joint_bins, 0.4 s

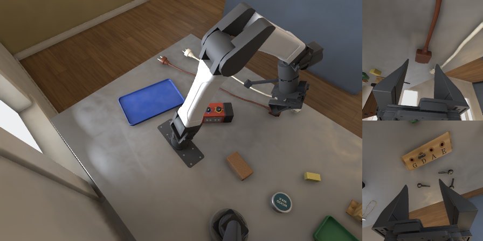R joints -1 24 76 79 87 5, 396 -295 119, 1 5 -100, 11 99 5, 75. L joints 13 19 102 44 69 -53, 430 185 38, 16 -41 -90, 93 36 1, 64. Camera -119 55 631, 32 42 -85, 80 -60 0

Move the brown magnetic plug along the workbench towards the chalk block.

128 128 128 128 128 128 255 130 135 135 113 128 130 218
